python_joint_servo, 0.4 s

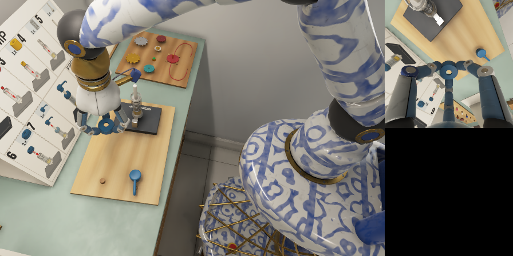R joints -18 37 -4 89 3 53 -109, 563 133 131, 1 0 -100, -52 86 0, 33, tips 0 -25 146, 21 12 146, -21 12 146. Torso joints 538. Base. Camera 310 412 653, 10 -56 -82, -93 -33 12
arm.servo_j([-0.309, 0.654, -0.074, 1.545, 0.057, 0.929, -1.897])
arm.gripper.move(0.033)
arm.move_thumb(0.000, -0.025, 0.146)
arm.move_index(0.021, 0.012, 0.146)
arm.move_middle(-0.021, 0.012, 0.146)
torso.move(0.538)
base.move(0.000, 0.000, 0.000)

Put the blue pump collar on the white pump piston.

arm.servo_j([-0.026, 0.525, 0.096, 1.601, -0.051, 1.011, -2.692])
arm.gripper.move(0.018)
arm.move_thumb(0.000, -0.016, 0.142)
arm.move_index(0.009, 0.005, 0.141)
arm.move_middle(-0.009, 0.005, 0.141)
